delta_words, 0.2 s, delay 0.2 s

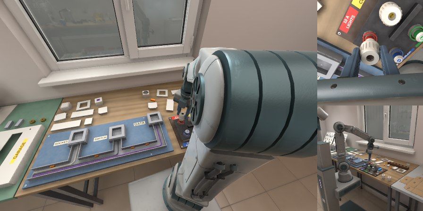R 122 449 391, -5 100 -7, 79 0 -61, 33. Base. Camera 550, 0 70 71, 100 0 0

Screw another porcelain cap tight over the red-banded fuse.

R down 2 away 1 tipaway 0 close 33 B500500500
